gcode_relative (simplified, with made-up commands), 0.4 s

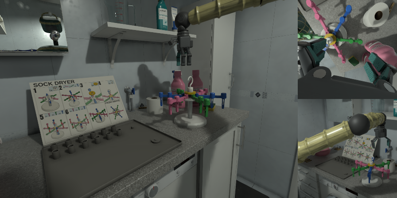R 799 -493 303, 0 -1 -100, 72 -69 1, 112. Base. Camera 326 224 307, 71 -67 -22, -69 -72 -5

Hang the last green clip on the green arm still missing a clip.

G91 G1 X-0.3 Y0.2 Z-2.0
